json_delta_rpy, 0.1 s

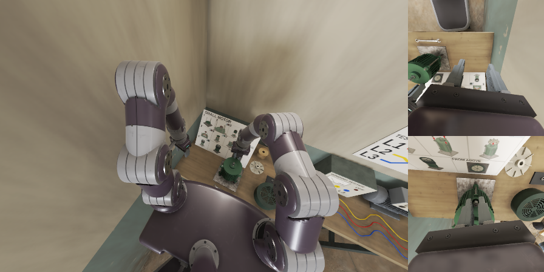R 427 -19 189, 0 0 -100, 14 -99 0, 15. L 284 264 298, 0 0 -100, 28 96 0, 50. Base. Camera 9 28 948, 52 22 -83, 38 -92 0

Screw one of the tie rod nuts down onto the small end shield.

{"right": {"grip": 0.12}}
